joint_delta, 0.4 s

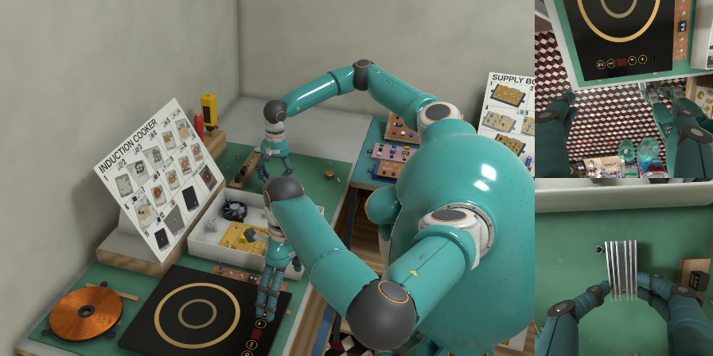R joints 88 73 -82 96 -85 75 -134, 495 -306 62, 1 1 -100, 100 -8 1, 30, tips 0 -24 145, 12 23 147, -12 22 146. L joints 91 93 -64 128 -72 90 -48, 346 289 198, 0 -1 -100, -26 -96 1, 126, tips 0 75 145, 12 -74 147, -12 -74 147. Torso joints 470. Base. Camera 205 1040 976, 19 -81 -55, -97 -23 1

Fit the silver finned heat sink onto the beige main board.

R576471530487541585533485t500526489i500479492m500480493 L498499498499498499499500 B500500500
